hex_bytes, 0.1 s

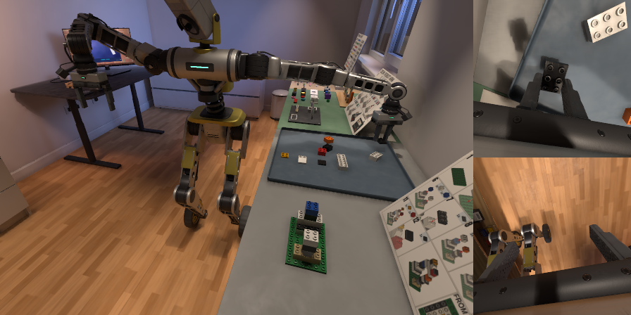R -514 295 859, 0 100 0, -97 0 23, 110. L 642 464 948, 0 100 0, -100 0 1, 31. Base. Camera 520, 0 51 86, 100 -1 0

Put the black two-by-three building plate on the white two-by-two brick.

80080080080080080000083785E77E800800800D28800800800
